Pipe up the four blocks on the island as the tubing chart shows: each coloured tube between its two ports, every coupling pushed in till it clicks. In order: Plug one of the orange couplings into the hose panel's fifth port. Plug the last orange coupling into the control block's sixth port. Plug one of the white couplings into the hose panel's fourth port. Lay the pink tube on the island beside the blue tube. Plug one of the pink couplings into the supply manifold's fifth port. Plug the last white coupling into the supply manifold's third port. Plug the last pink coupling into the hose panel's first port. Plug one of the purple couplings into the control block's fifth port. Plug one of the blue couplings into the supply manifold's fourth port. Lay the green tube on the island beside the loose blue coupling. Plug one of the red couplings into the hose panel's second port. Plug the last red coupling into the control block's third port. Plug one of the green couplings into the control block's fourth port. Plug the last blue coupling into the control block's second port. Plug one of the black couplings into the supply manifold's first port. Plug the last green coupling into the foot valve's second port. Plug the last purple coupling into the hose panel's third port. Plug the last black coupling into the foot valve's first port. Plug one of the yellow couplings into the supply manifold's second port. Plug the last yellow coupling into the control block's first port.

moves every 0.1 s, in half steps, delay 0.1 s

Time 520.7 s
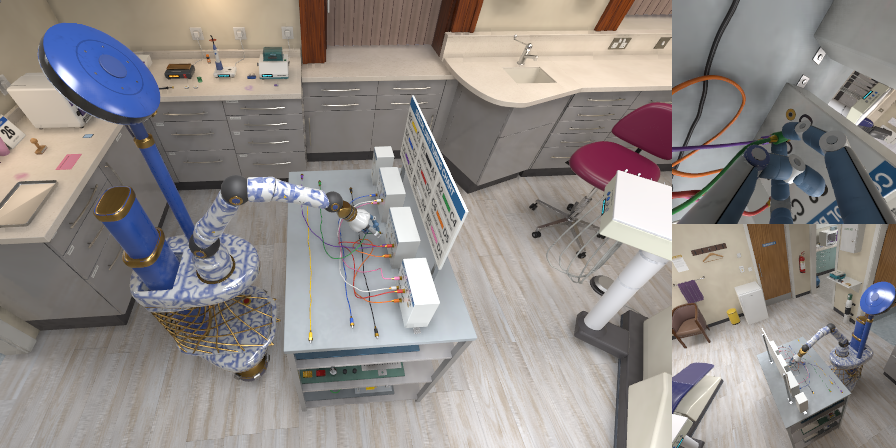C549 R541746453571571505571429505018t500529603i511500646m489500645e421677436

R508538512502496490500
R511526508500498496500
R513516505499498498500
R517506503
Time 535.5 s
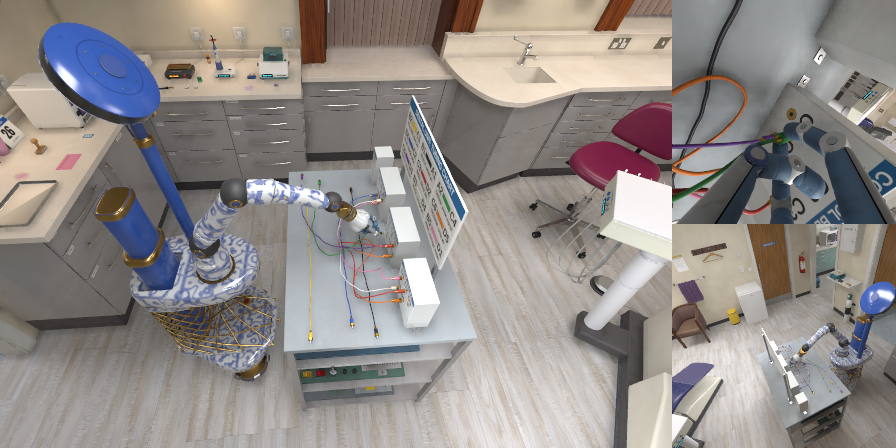C549 R540746453570571505571429505018t500528601i511502647m488502647e421677433

Rm518495489
Ri483498491m518497490
Ri483499492
Rt500500499
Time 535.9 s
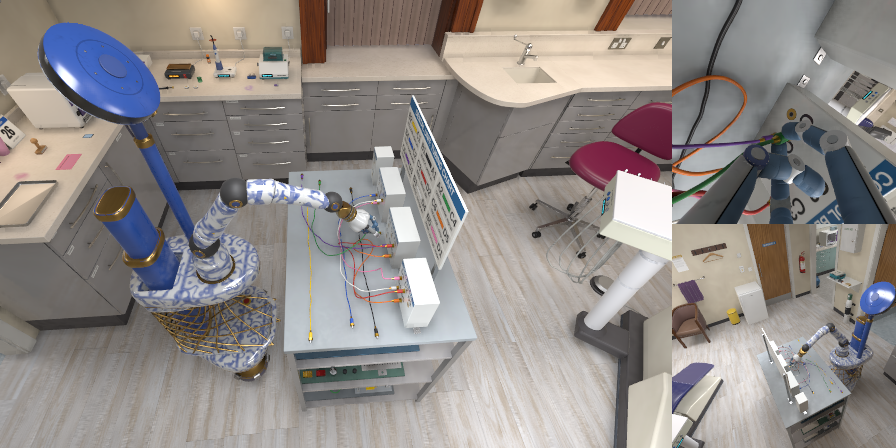C549 R541746453571571505571429505017t500528602i511500645m489500645e421677433

hold
hold
R501510502499498494500
R501520506500496487500t500500501
R500528509500494482500
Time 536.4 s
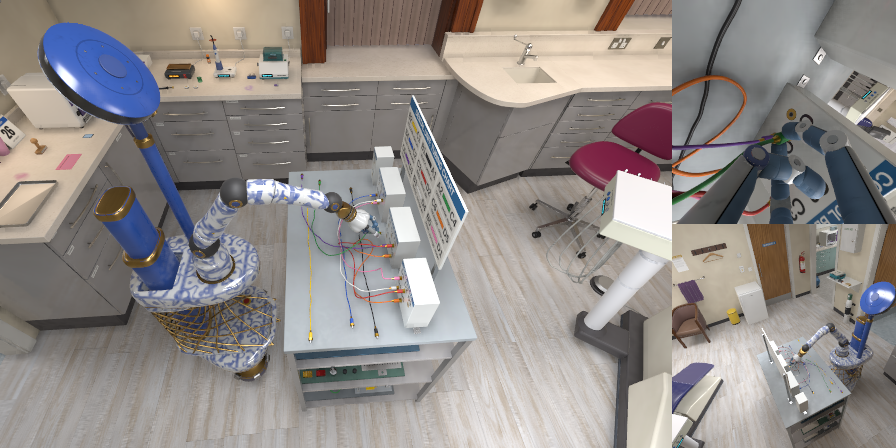C549 R541747453572570505569428505018t500528601i511500645m489500645e421677433

R500530509502494481500
R504526509501496488500
R510518506500498496500
R513510505
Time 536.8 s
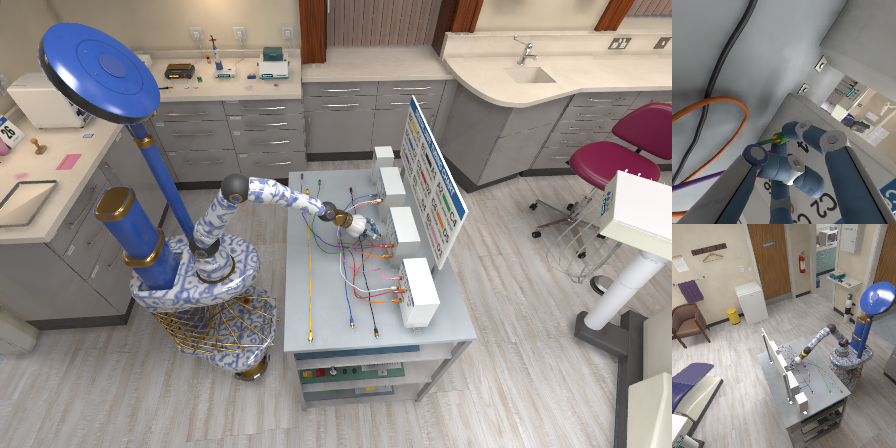C549 R542753455579561509560421507018t500528602i511500645m489500645e422677439

R516504501
R523500502
R530500501
R521498501
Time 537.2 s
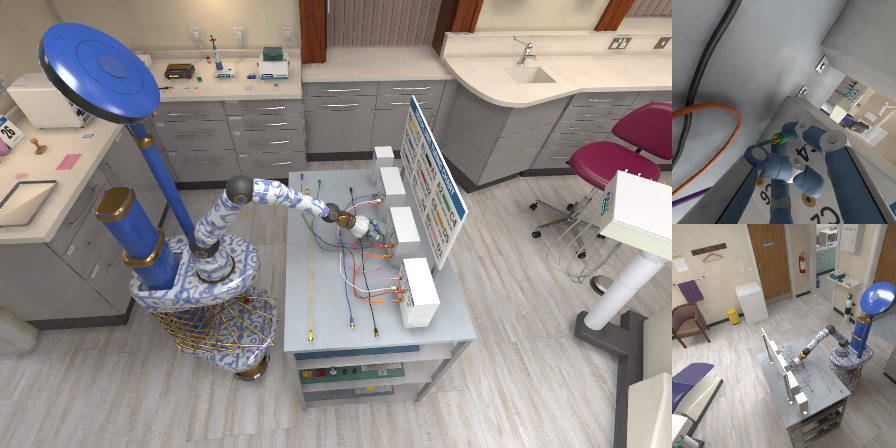C549 R546754455579561509560421507018t500528602i511500645m489498645e425680438

hold
hold
hold
hold
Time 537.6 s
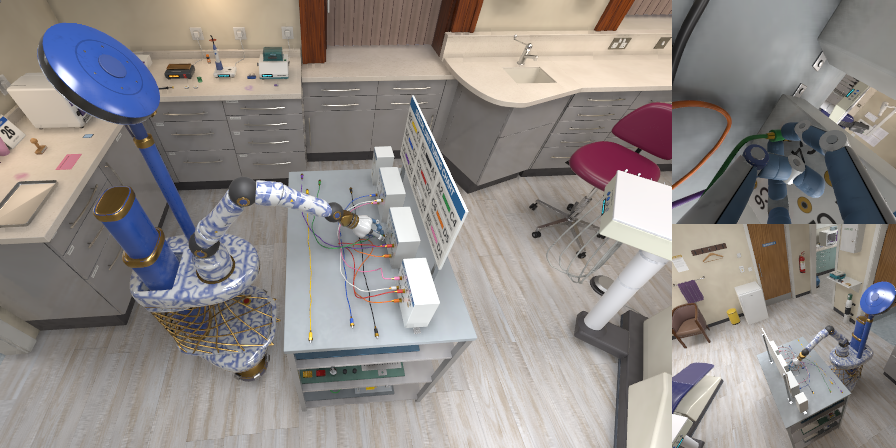C549 R547754455579561509560421507018t500528602i510499644m489495643e426680438

hold
hold
hold
hold
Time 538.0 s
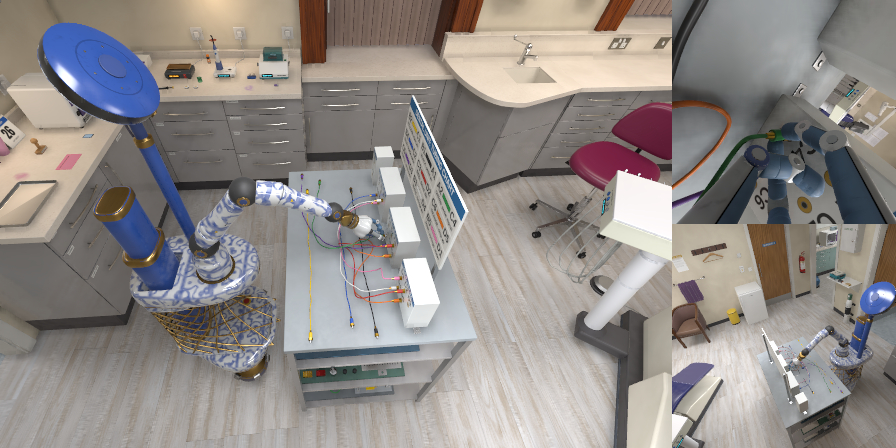C549 R547754455579561509560421507017t500528602i510499644m490495643e426680438

hold
R506500499501498497500
R506498499501496497500
R506496499500496500500
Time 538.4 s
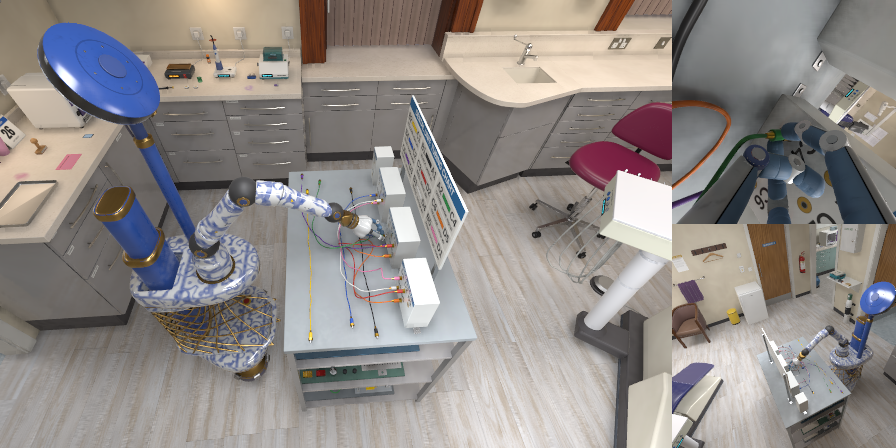C549 R547754455579560509560420507018t500528602i510499644m490494643e426680437

R506498499
hold
R509500500
hold
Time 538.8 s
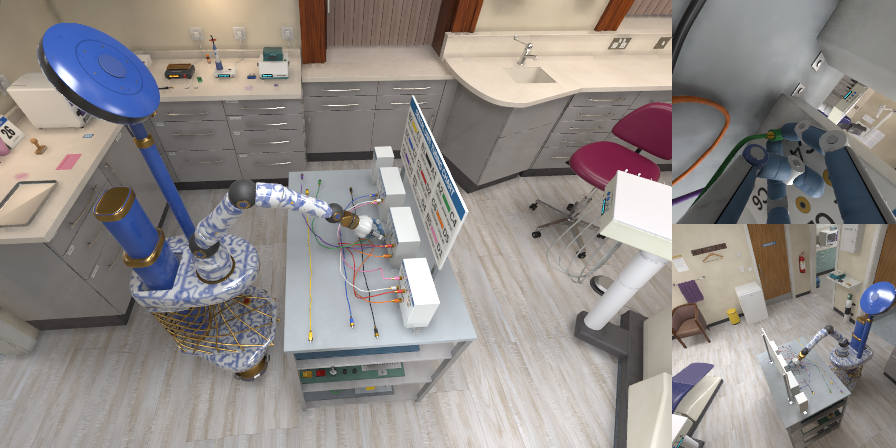C549 R547753455579561510560420509018t500528602i510499644m490494643e426681435

hold
hold
hold
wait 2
R506498499500498500500
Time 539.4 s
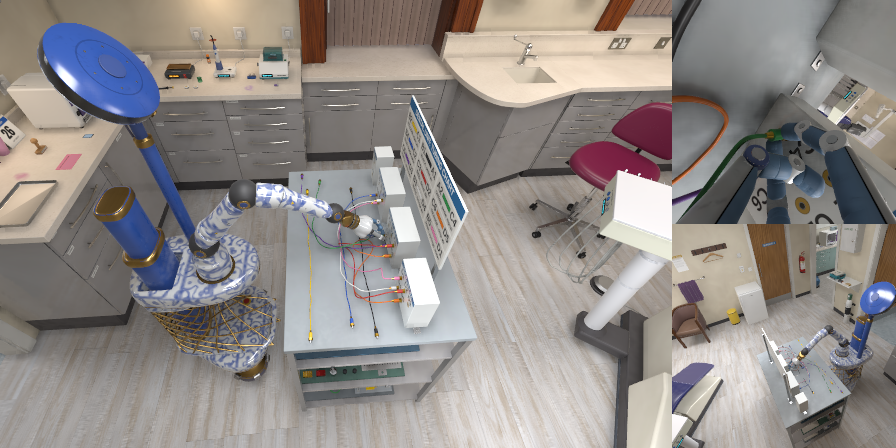C549 R548753455579561511560420509018t500528602i510499644m490493643e426681435

R506498499500496500500
R508498498
R511498499
R513498498
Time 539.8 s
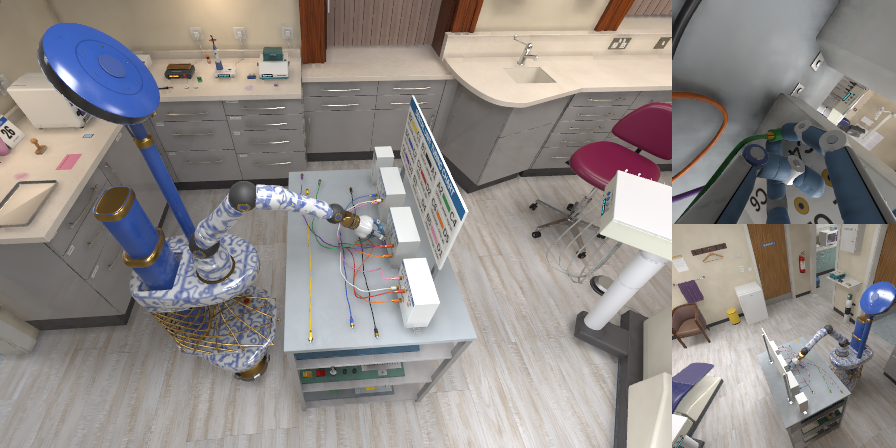C549 R548753455578561512560421510018t500528602i510499644m490493642e427681433

R513498500
hold
R511500499
hold
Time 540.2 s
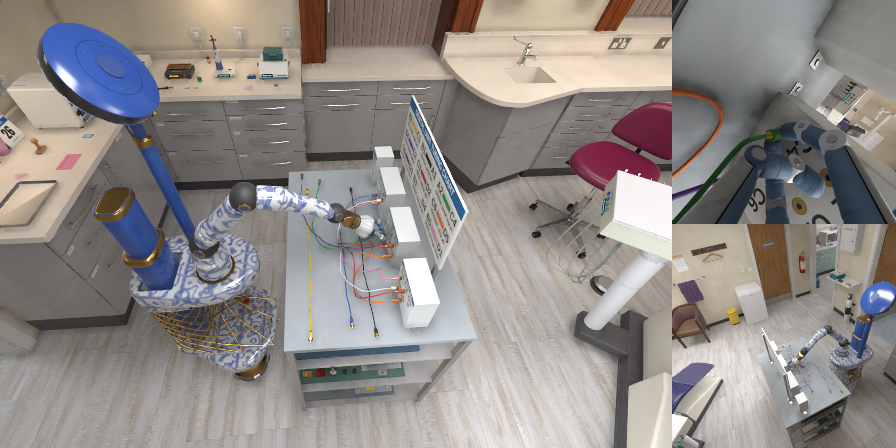C549 R549753455578561512560421510019t500528602i510498643m490491642e427682433

R511500499501500497500
hold
hold
Ri489502497m513508496
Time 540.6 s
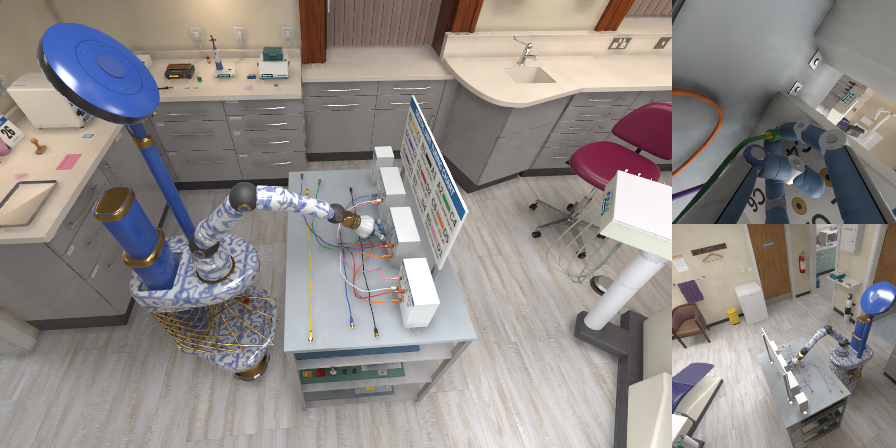C549 R549752455579561512560420510019t500528602i510497643m490491641e427682433

Ri479499487m521507489
hold
Rt500500499m521507490
hold
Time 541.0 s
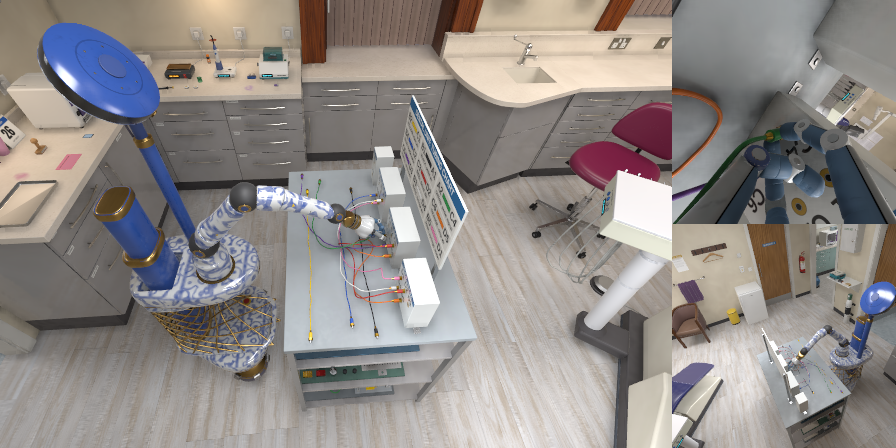C549 R549753455579561512560420510019t500528602i511498642m490490640e427682432

Ri479499489m520508491
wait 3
R511502499500498500500
R513502498500496500500
R516502497
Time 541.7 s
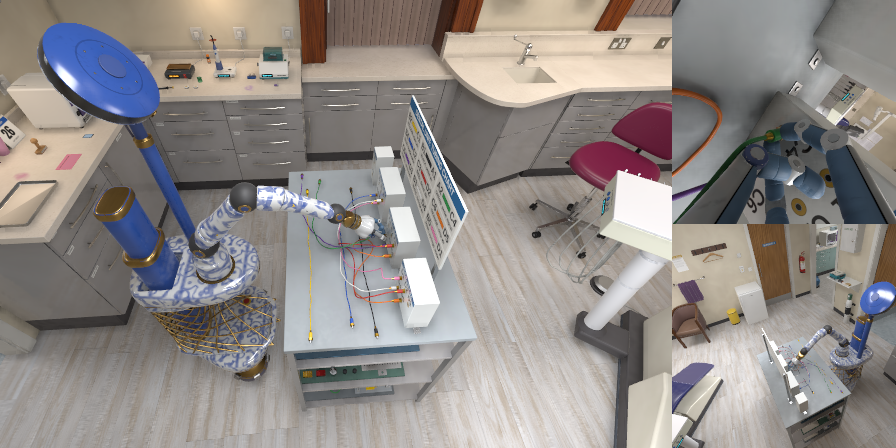C549 R549753455578561513560421510019t500528601i510498642m490490640e428682432

R517502498
hold
hold
hold
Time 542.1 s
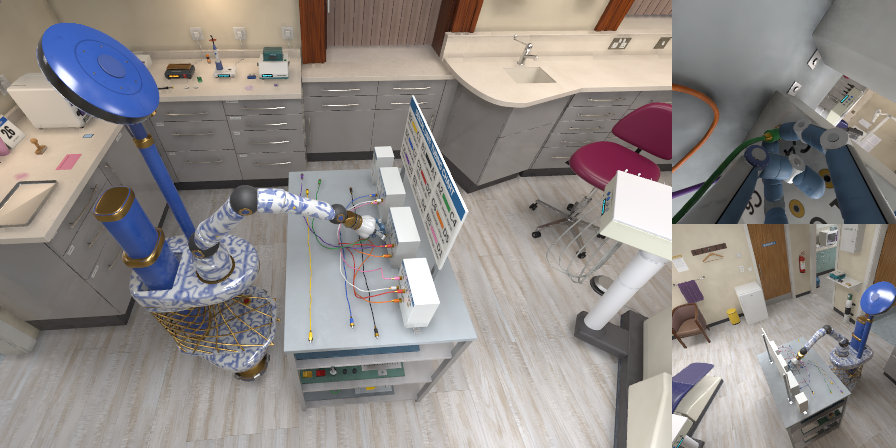C549 R550752455578561514560421511020t500528601i510496641m490489639e428683430

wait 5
R508504498
R505506497499498498500
R511506499
R517506498
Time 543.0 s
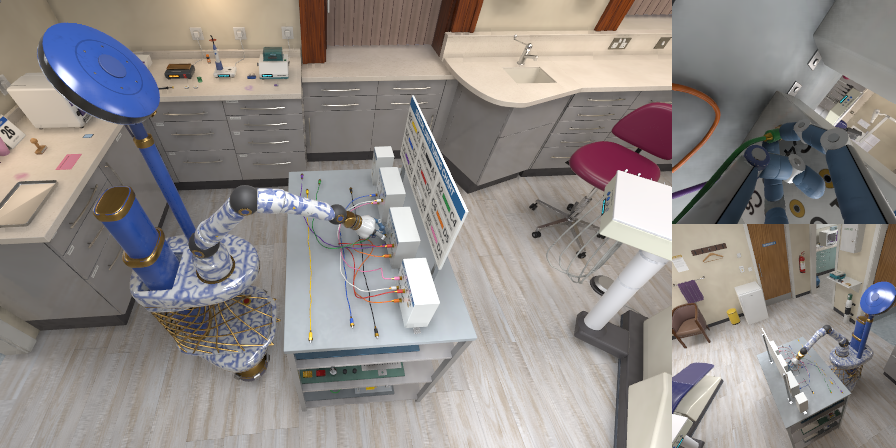C549 R550752455578561514559420512019t500528601i510497642m490489639e428682430

R520504499
R519504497
hold
hold
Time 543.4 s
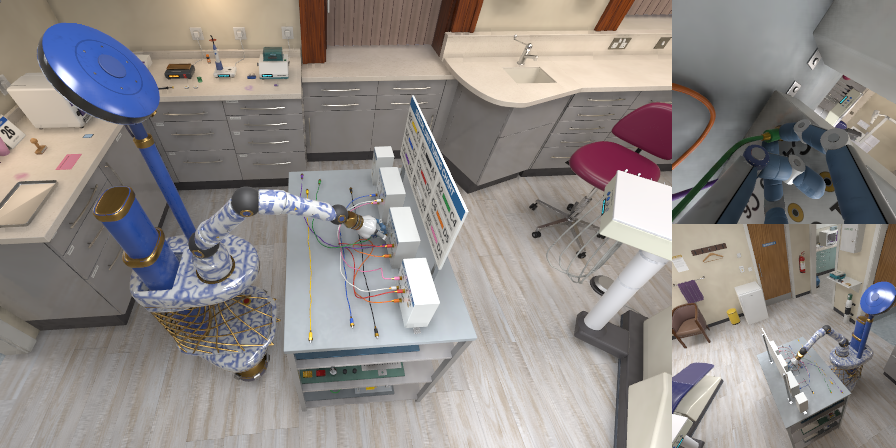C549 R551753456578561514560421512020t500528601i510497641m490489639e429683429

R501504497
R490506498
R481504498
R477502498
